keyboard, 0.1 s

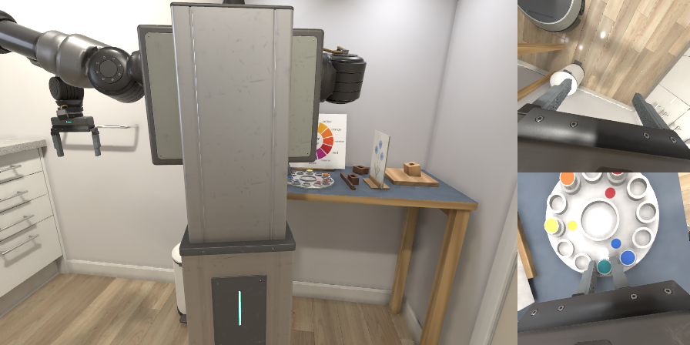R 130 320 1080, 36 93 -6, -16 0 -99, 25. L -613 197 893, 0 100 0, -100 0 -9, 110. Base. Camera 1170, 0 28 96, 100 0 0

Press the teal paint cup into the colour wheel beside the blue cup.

R> x11
